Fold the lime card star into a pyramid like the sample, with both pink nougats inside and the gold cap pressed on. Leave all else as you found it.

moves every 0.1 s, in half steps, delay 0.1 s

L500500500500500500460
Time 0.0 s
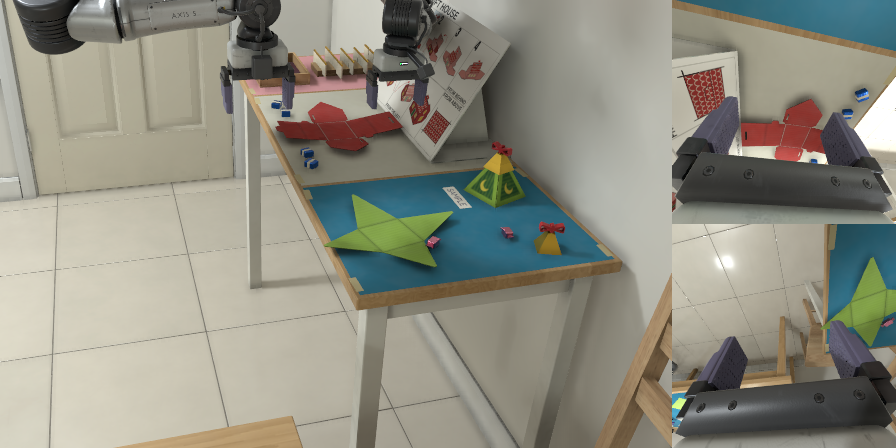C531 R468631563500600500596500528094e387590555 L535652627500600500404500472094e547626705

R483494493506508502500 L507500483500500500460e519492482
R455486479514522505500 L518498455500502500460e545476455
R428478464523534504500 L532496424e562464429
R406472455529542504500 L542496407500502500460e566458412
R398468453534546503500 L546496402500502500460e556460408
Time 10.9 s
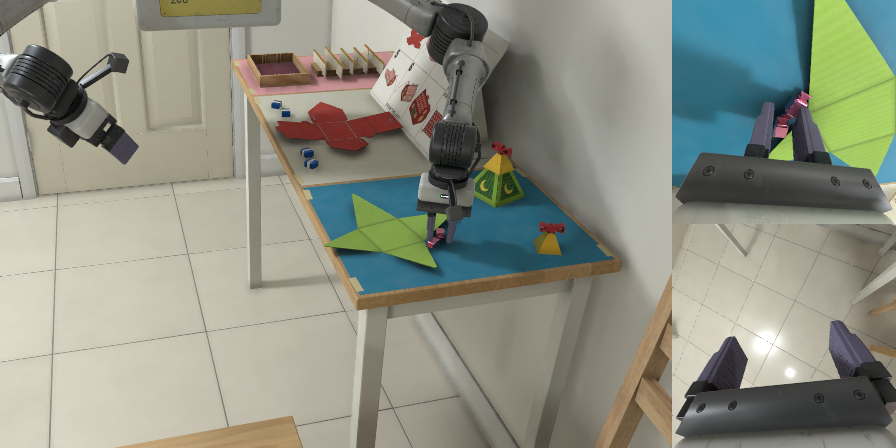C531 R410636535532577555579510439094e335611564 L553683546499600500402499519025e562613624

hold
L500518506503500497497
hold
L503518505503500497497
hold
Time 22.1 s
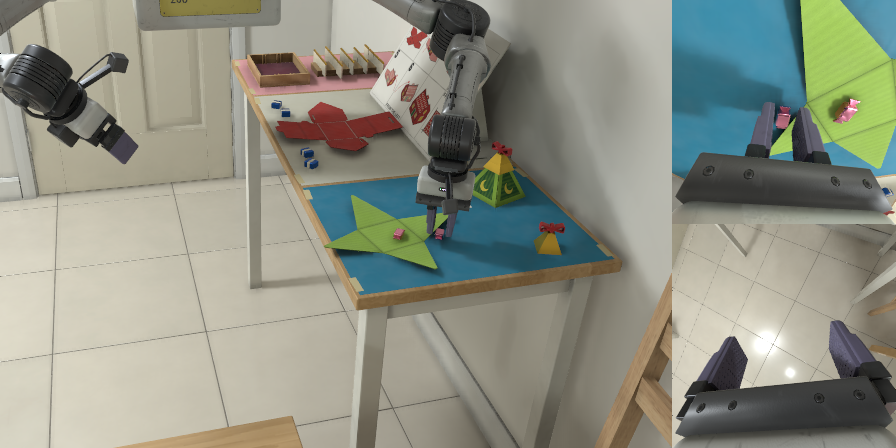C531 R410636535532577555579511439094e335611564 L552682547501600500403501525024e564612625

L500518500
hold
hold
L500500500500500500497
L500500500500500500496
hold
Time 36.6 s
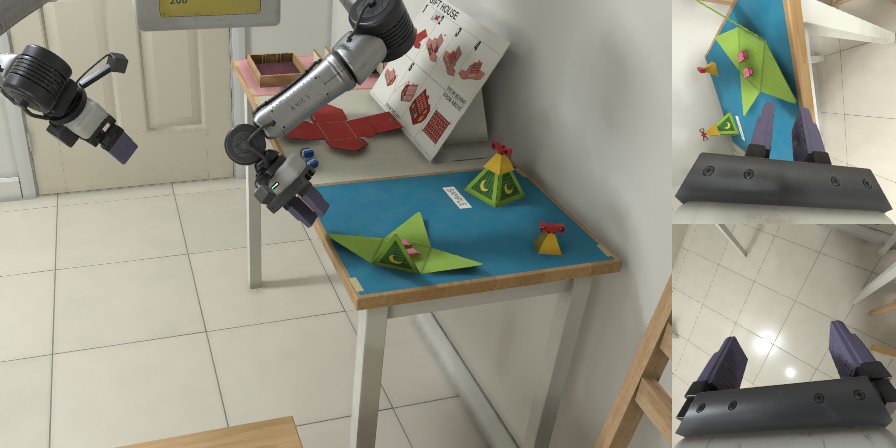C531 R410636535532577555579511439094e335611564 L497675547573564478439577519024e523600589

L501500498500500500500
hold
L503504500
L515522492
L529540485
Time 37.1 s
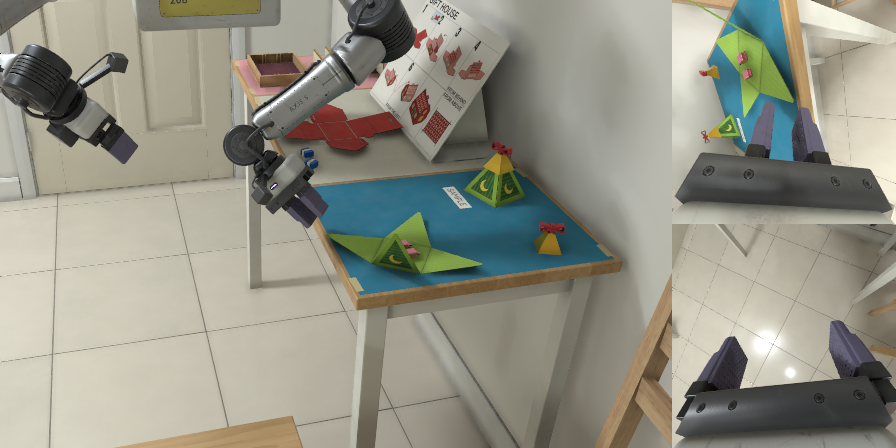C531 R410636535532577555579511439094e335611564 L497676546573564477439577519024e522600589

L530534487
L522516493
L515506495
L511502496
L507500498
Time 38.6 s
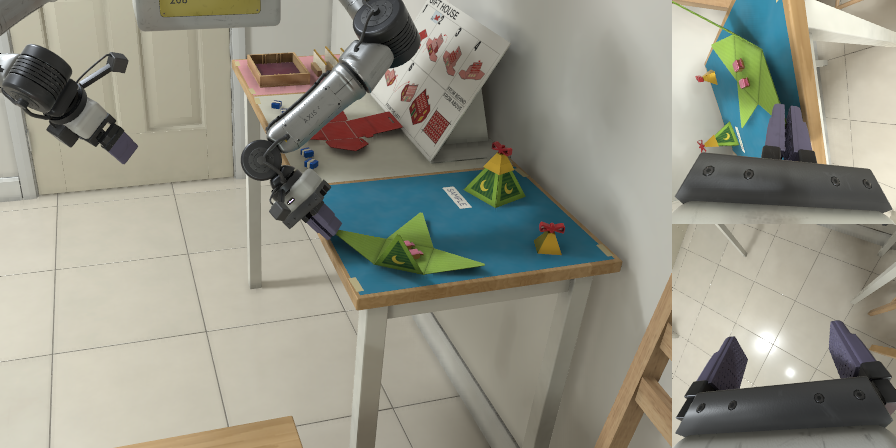C531 R410636535532577555579511439094e335611564 L505680543574563477439577519004e525603591

L511468496500500503500
L515468495
L519470493502500504500
L522470487507494522500
L524472481511486542500
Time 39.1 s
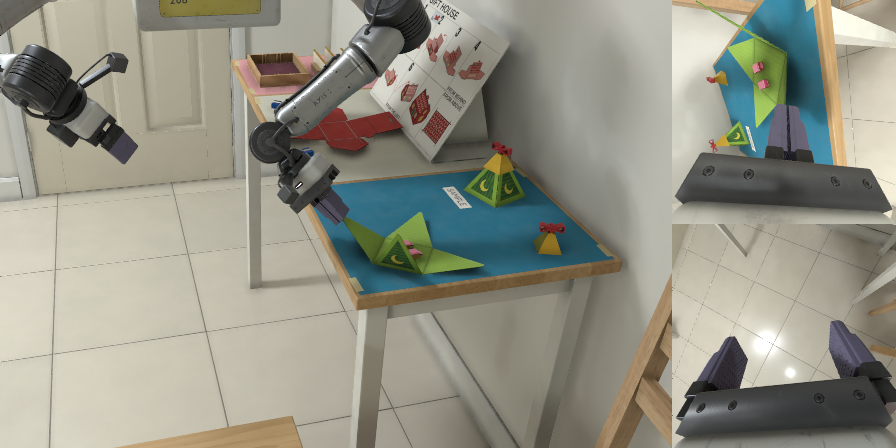C531 R410636535532577555579511439094e335611564 L508672542572566478437575520001e529596591

L530474478512482550500
L530478478510482549500
L530482478507480549500e546494530
L531484480506478551500e542500528
L534488482505476549500e540508533
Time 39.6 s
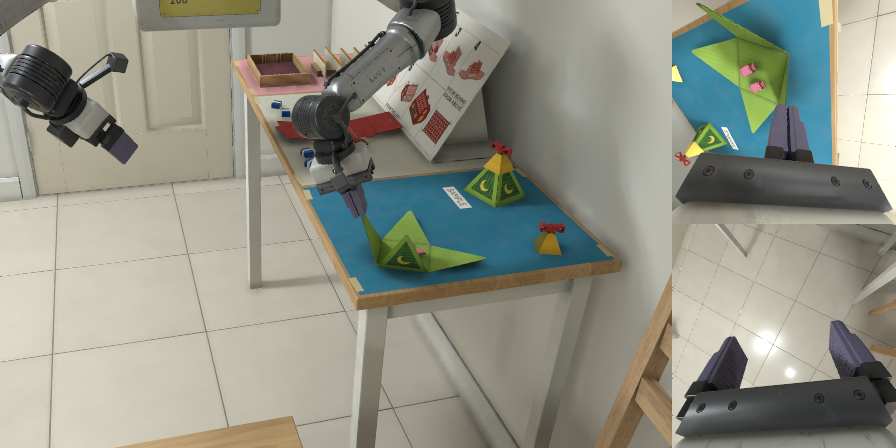C531 R410636535532577555579511439094e335611564 L516665536536593495408537511001e543593599

L536492486503474548500e538516533
L536498489500474548500e536520534
L536500492496474547500
L537502498495474546500
L537506500493472544500
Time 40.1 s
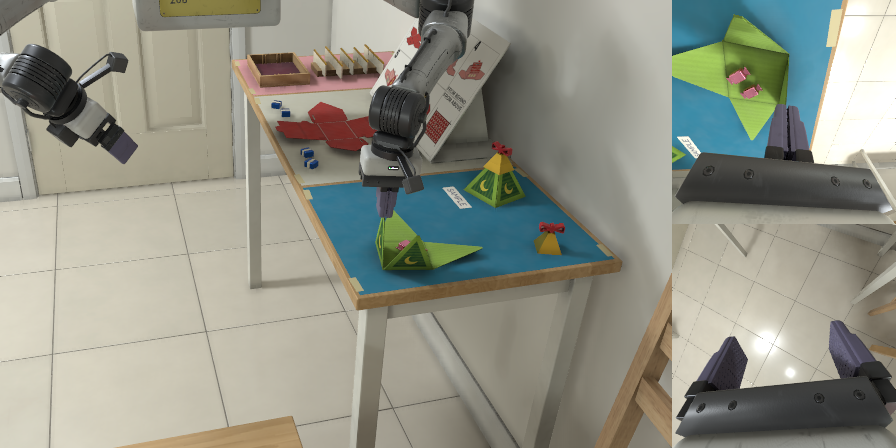C531 R410636535532577555579510439094e335611564 L526664533492600499401492488001e553597608

L534510503490472545500
L533512505487472545500
L532516509486472543500
L529518512483472544500
L525520514482472542500e528540562
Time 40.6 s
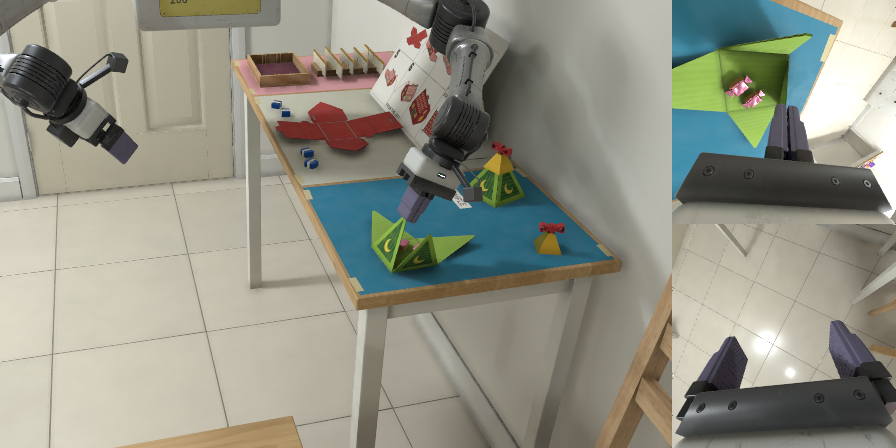C531 R410636535532577555579510439094e335611564 L535667534454587481420451467001e562607621

L521522516479472540500e524540561
L517520515479476533500
L514516512485482524500
L506510505491490513500
L500502500499494504500
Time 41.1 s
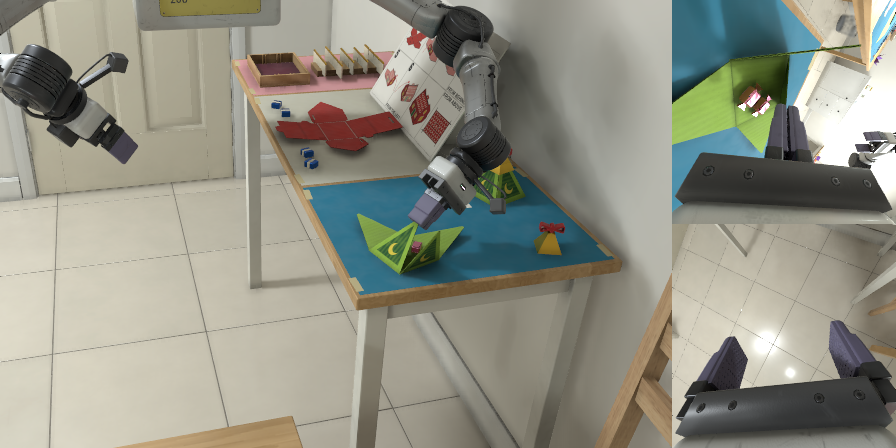C531 R410636535532577555579511439094e335611564 L540672538438565457447424463001e568617635

L491492495509490489500
L485484492518484476500
L479478487525478469500
L478478483532476467500
L476480479535474467500
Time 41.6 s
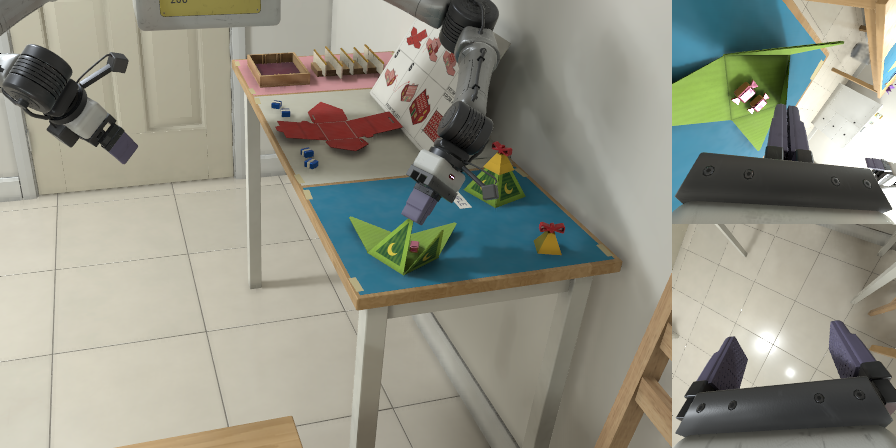C531 R410636535532577555579511439094e335611564 L536668536456580459441440445001e569610633

L477482475537474466500
L478484470540474466500
L481488467542476467500
L481494464543478472500
L483498464544480474500
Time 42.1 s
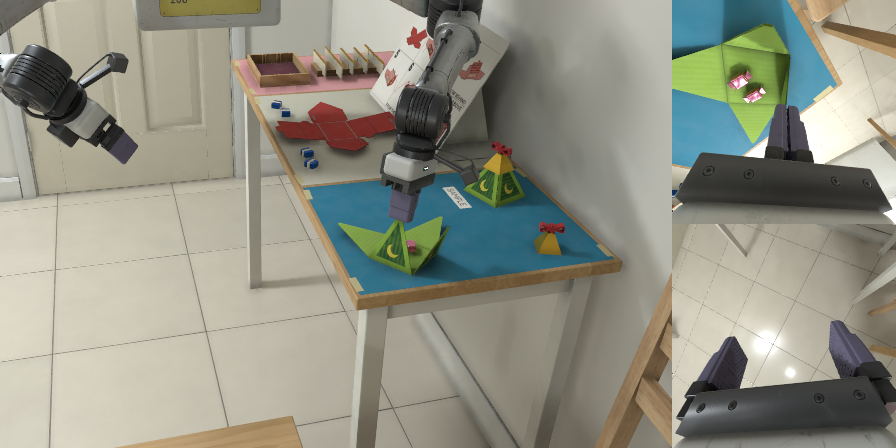C531 R410636535532577555579511439094e335611564 L531664528491599487445485418001e558598613

L486502467540484476500
L488504474534488479523
L493502486521494489500
hold
L503502500500500500500
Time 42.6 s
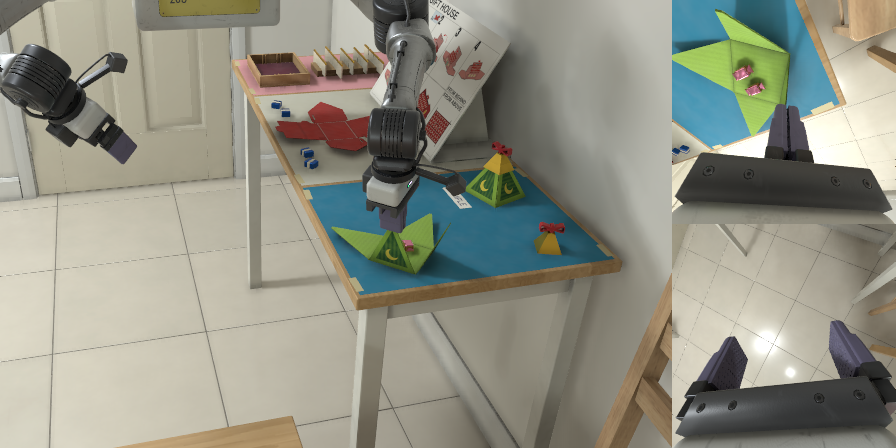C531 R410636535532577555579511439094e335611564 L528664521508598516455517412001e531598593

hold
hold
hold
hold
L502500501
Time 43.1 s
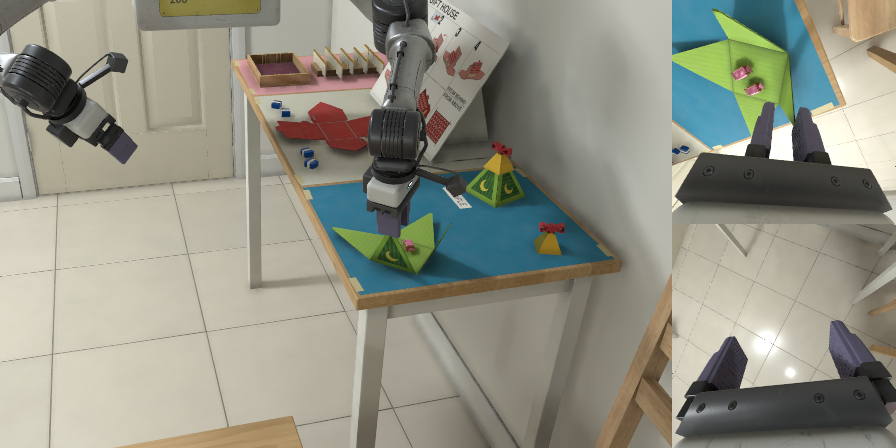C531 R410636535532577555579511439094e335611564 L528664521508598516455518412024e531598593

hold
hold
L498476496
L494454495501502498500e503468500
L484460510507520495500e508468499
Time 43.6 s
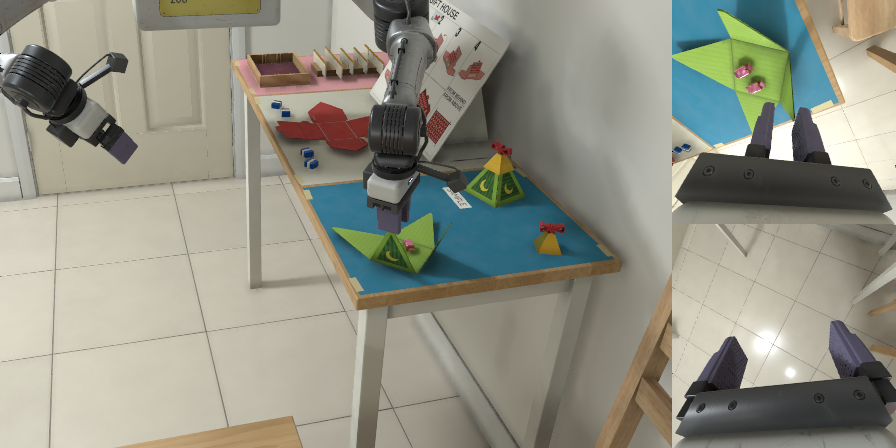C531 R410636535532577555579511439094e335611564 L528661521508598516455517412024e531597593

L474482530514540491500e514478505
L467498543518550486500e513482506
L468506546519552485500e507482504
L467514543517554483500
L467522540516554479500
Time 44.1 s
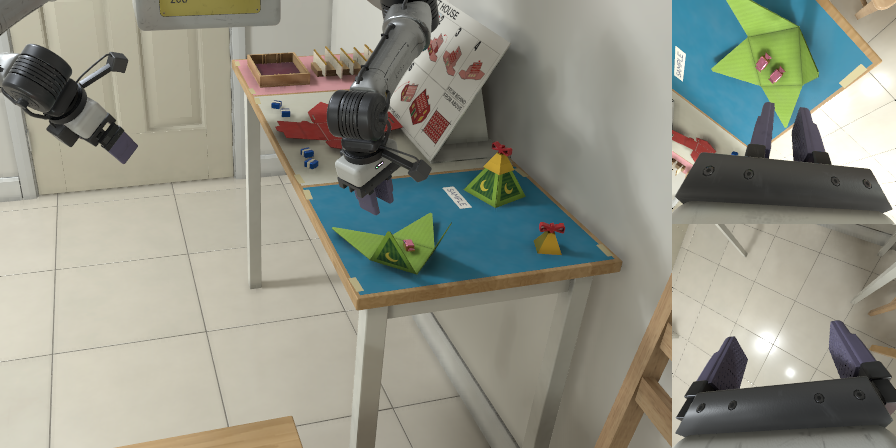C531 R410636535532577555579511439094e335611564 L520658530527594522428534440024e534590593

L467526540513554479500
L467528540511554478500
L469528539507552477500
L466530536504554477500e484492491
L466530536503554476500
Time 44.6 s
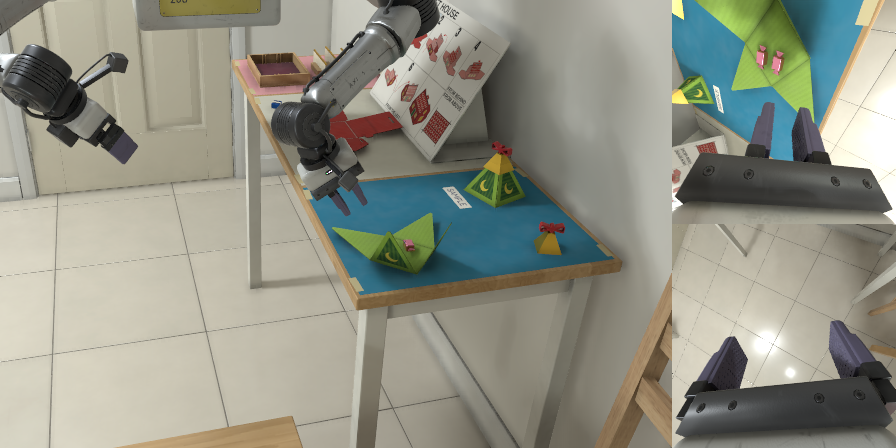C531 R410636535532577555579511439094e335611564 L511665541554583509418555485024e533590593

L464528535501552477500
L463530536499554477500
L464528535497554476500
L468526530494546479500e484522494
L473520524493538483500e491526498
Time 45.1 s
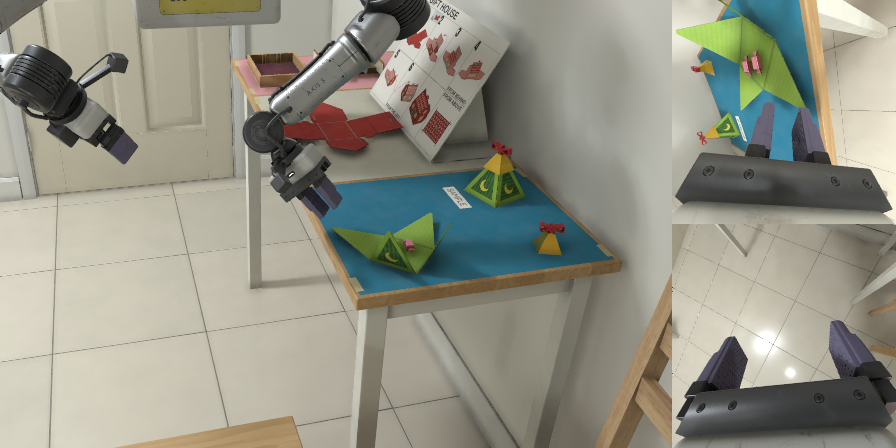C531 R410636535532577555579511439094e335611564 L502673550569569476435573523024e527589590

L485512514497522492500e497516500
hold
hold
hold
L517522493500498500500
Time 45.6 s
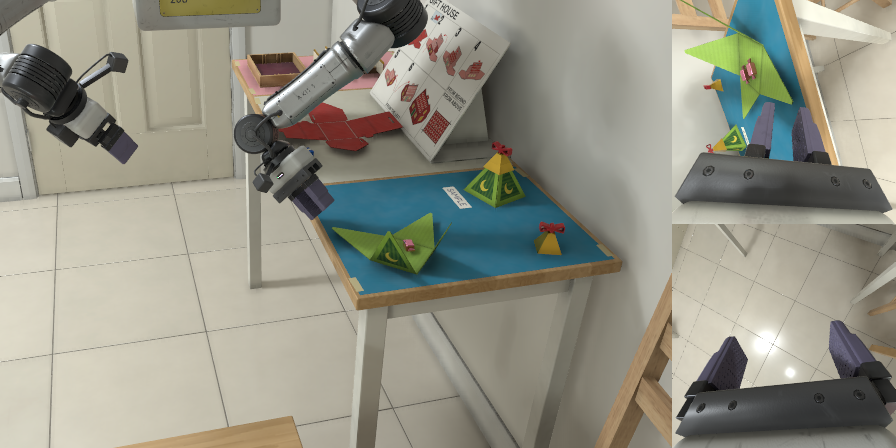C531 R410636535532577555579510439094e335611564 L499675552568564465442576529024e526593590

L530542487e521546516
L533536486e521544516
L525516490e513518509
L515504492
L510502495500500500500
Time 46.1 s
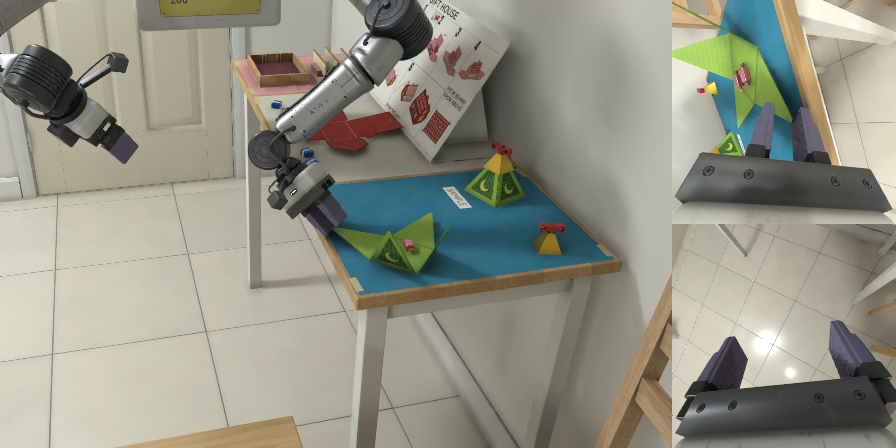C531 R410636535532577555579511439094e335611564 L505682550568564466442577529024e530600592

L505500497
L504500498500500500476
hold
L501500498
hold
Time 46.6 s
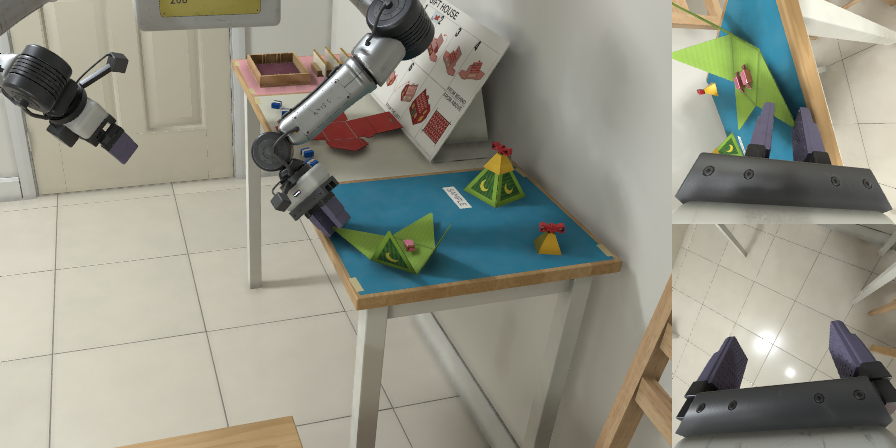C531 R410636535532577555579511439094e335611564 L507682549569564466442577529024e531600593

hold
hold
hold
hold
L500500500
L500490500
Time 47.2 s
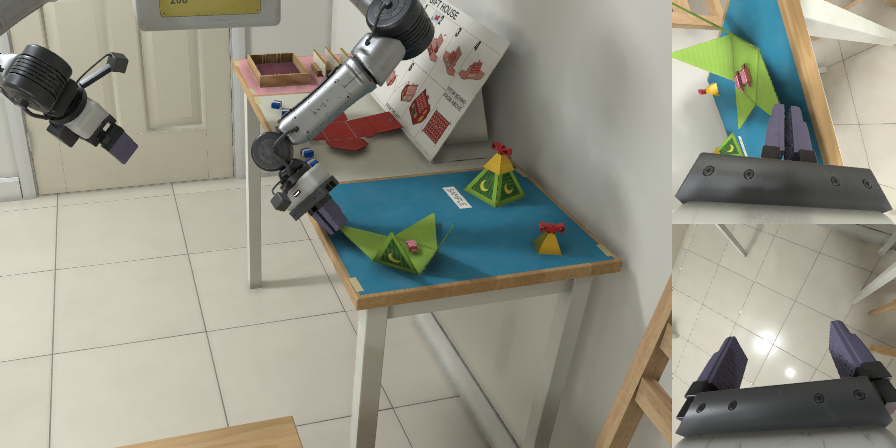C531 R410636535532577555579511439094e335611564 L507682549569564466443577528005e531599593

L502480501
L506472500
L511468496
L515468492
L517470493502502504500
